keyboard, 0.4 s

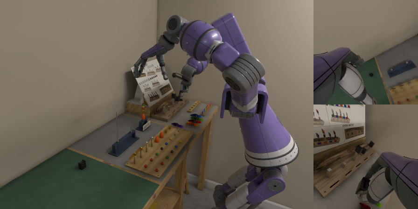R 176 520 1409, -10 99 0, 17 1 99, 14, tips 15 26 124, 15 65 125, 7 45 63, -10 43 56. L -14 248 908, 0 100 0, 94 0 -33, 96, tips 15 12 123, 21 -106 124, 4 -106 125, -13 -107 122. Base. Camera 711, 1 38 92, 100 -3 0

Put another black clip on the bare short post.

R> a18 f25 w37 q19 j1 x14
